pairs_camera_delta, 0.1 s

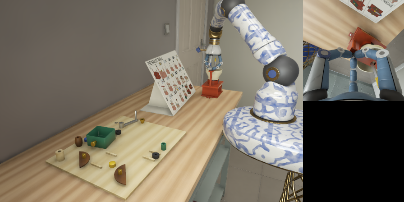R 358 -187 1332, -2 94 33, 49 -28 83, 9, tips 0 -13 132, 11 6 132, -11 6 132. Base. Camera 475, -2 -94 -35

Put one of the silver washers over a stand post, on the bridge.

position x=+0 y=+3 z=+1 rotation rx=+0.1 ry=+0.0 rz=+0.0 grip=-9 thumb thumb_x=+0 thumb_y=+2 thumb_z=-2 index index_x=-4 index_y=-2 index_z=-3 middle middle_x=+4 middle_y=-2 middle_z=-3 | base forward=+0 left=+0 turn_left=+0.0
